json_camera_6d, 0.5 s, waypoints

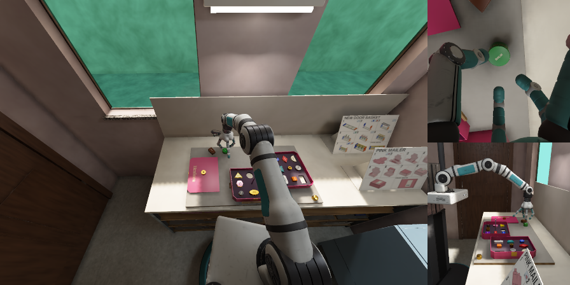R 88 20 1069, 0 66 76, 90 -33 28, 52, tips 0 -34 147, 112 -36 129, 20 28 147, -20 28 147, -113 -37 129. Base. Camera 921, 0 -65 -76
{"arm": {"position": [0.088, 0.020, 1.069], "rotation": [-0.432, -0.681, 0.591, 0.902, -0.326, 0.284], "gripper": 0.052, "thumb": [0.000, -0.034, 0.147], "index": [0.112, -0.036, 0.129], "middle": [0.020, 0.028, 0.147], "ring": [-0.020, 0.028, 0.147], "little": [-0.113, -0.037, 0.129]}, "base": [0.000, 0.000, 0.000]}

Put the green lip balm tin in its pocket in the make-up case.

{"arm": {"position": [0.090, 0.058, 1.114], "rotation": [-0.433, -0.681, 0.591, 0.902, -0.326, 0.284], "gripper": 0.053, "thumb": [0.000, -0.034, 0.147], "index": [0.112, -0.036, 0.129], "middle": [0.020, 0.028, 0.147], "ring": [-0.020, 0.028, 0.147], "little": [-0.113, -0.037, 0.129]}, "base": [0.000, 0.000, 0.000]}
